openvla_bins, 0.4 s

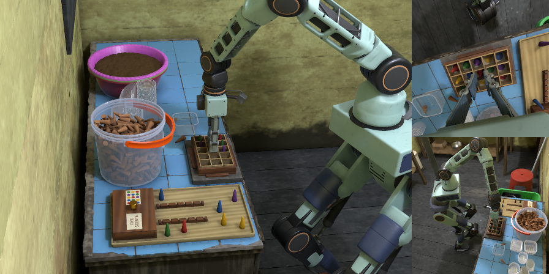R 21 19 1878, -2 84 54, 14 54 -83, 20. Base. Camera 1109, 3 -84 -54

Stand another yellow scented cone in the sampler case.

132 139 93 128 128 128 38 128 128 128
